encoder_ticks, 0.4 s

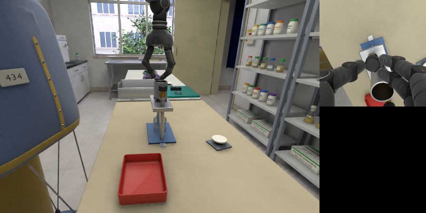R joints 151 -14 -115 108 -29 43 -134, 461 319 247, 0 0 -100, 100 -5 0, 23, tips 0 -25 176, 15 21 178, -15 20 178. Torso joints 556. Base. Camera 626 -398 368, -20 92 -34, 97 22 2
3765,1894,741,3277,1714,2541,519,23,0,-25,176,15,21,178,-15,20,178,556,0,0,2048

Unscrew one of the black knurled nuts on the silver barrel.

3702,1916,803,3271,1588,2521,971,33,0,-28,176,15,27,178,-15,28,178,557,0,0,2048
